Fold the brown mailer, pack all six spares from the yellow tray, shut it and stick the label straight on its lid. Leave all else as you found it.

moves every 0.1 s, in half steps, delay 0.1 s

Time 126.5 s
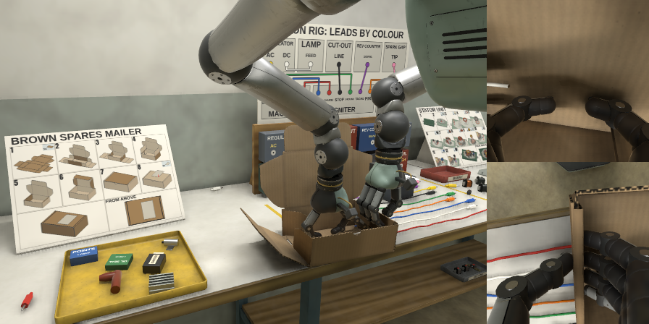C515 R589590449500600500405500470004t500499641i523520645m500520645r477520645e651486469 L556604449505599516405510470027t500526632i523397628m500481630r477398629e495493409

L492500494t500497500i500499499
Rm500492498 L492502494501500498500t500497499i500499499
L497504497t500496498
L501504498t500497498i500499499
Rt500518489i500488496m500491497r500489497 L501506498t500497498
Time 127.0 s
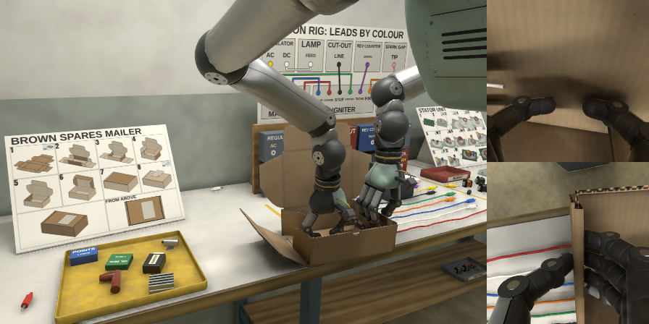C515 R588590449500600500405500470004t500499642i523521645m500521645r477520645e651486469 L555604448506599516405511470024t500523630i523398630m500481630r477398629e494493408

hold
Lt500498499
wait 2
L501502498t500499500
L500504500
L500506500
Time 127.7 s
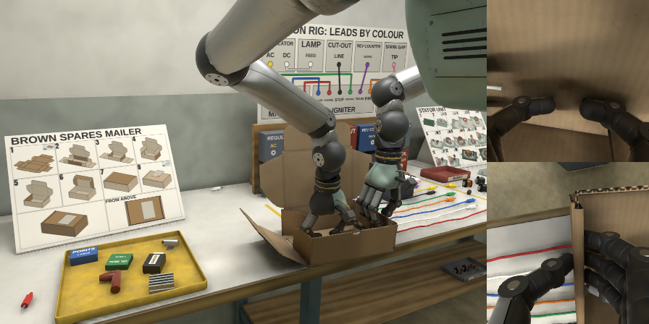C515 R589590449500600500405500470004t500499642i523521645m500520645r477520645e651486469 L555605448506599516405511470021t500520628i523398630m500481630r477398629e494494408

hold
L501506498
Lt500501502
hold
Lt500502503
hold
R499498497 L503502499t500503503
R501502498 L501496498
R501504498501500498500 L501492498503500499500t500503503
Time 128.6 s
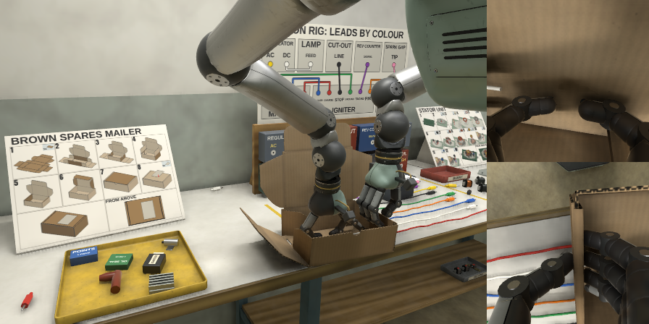C515 R589590449500600500405500470004t500499642i523520645m500520645r477520645e651486469 L555605449506599516405510470020t500519627i523398630m500481630r477398629e494494408

R503506499502500496500 L499492497
R503510499 L501492498
R503512499502500494500 L502494501
R503516499501500492500 L506498502
R504520500 L504502502
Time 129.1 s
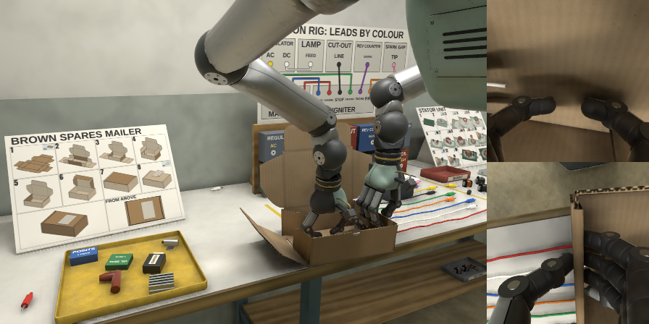C515 R589590449501600501405502469003t500499642i523520645m500520645r477520645e650486469 L555603448506598517405511470023t500522630i523398630m500481630r477398629e494494408

R504524500501500494500 L502504501t500499500
R503526499503502493500 L500504500t500499499
R503526499503502493500 L500504500
R503522499501500494500 L500504500t500499499
R504522500
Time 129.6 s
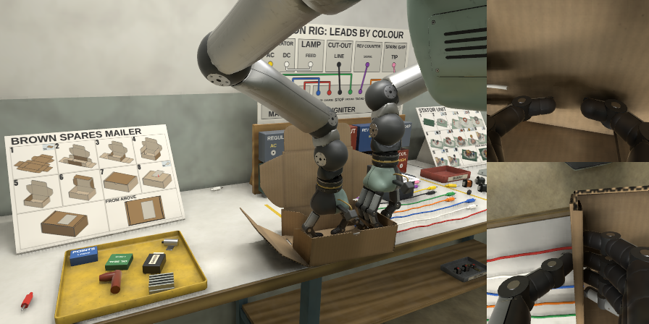C515 R588591449505600502405505470003t500499641i523521645m500520644r477520645e647487469 L556604449506598517405511470022t500521629i523398630m500481630r477398629e494494408

L501502498
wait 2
L501502498
L500504500
L500506500
L502508501
hold
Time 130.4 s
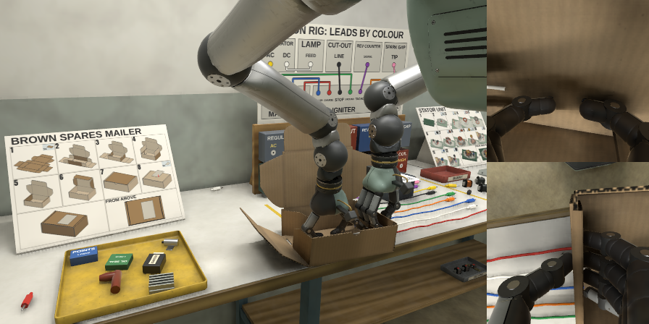C515 R588592449505600502405506469003t500499641i523521645m500520644r477520645e646487469 L556605449506598517405511470021t500520628i523398630m500481630r477398629e495495408

Lt500501502
hold
Lt500501503
Lt500502503
L500498500500500500500
L501494498t500502504
L501494498
L501494498
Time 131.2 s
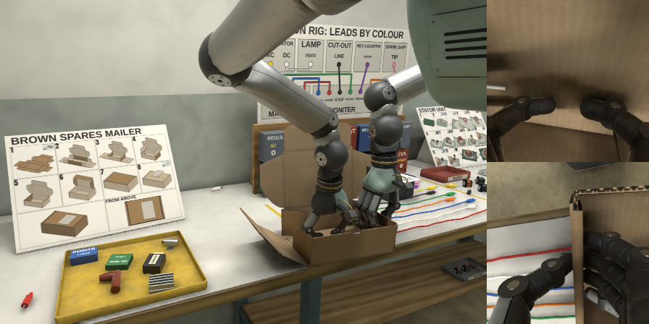C515 R588592449505600501405506469003t500499641i523521645m500520644r477520645e646487469 L556604449505598517405510470022t500521629i523398630m500481630r477398629e495494408

L503494499
L504496502
L506498502t500500499i500499499
L507500503
L508502501t500499498i500498498
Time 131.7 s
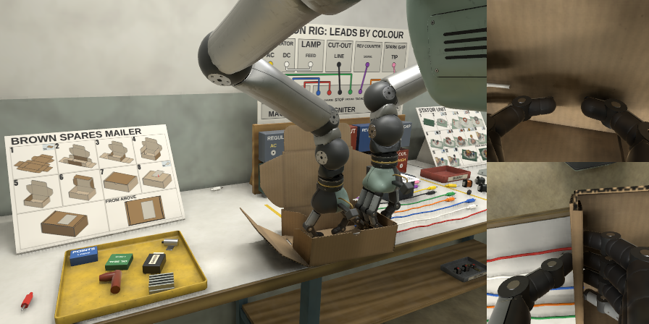C515 R588592449505600502405506469003t500499641i523521645m500520644r477520645e646487469 L556604449506598517405510470023t500522631i523399631m500481630r477398629e495494408

L508504501i500497497
L508506501t500499498
L506508501i500496496r500498498
L506508501i500495495r500497497
L506506501497500501500
